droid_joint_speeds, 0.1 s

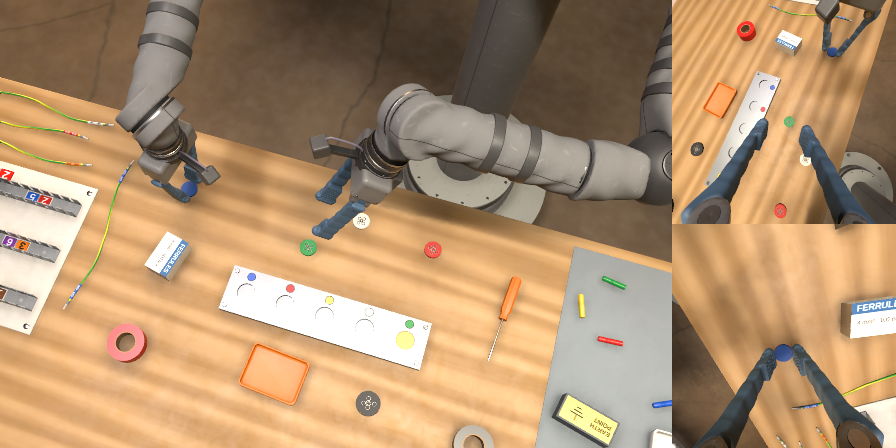R joints 78 31 -92 53 -121 92 -101, 675 -305 23, 0 0 -100, 99 11 0, 26. L joints 71 20 -73 93 -149 89 -20, 622 -36 149, 39 -31 -86, -85 -49 -21, 50. Camera 945 208 1147, -29 -21 -93, -55 83 -1

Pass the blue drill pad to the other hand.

[-0.04, 0.02, 0.03, 0.06, -0.04, -0.02, 0.43, 0.61, 0.00, 0.00, 0.00, 0.00, 0.00, 0.00, 0.00, 0.60]
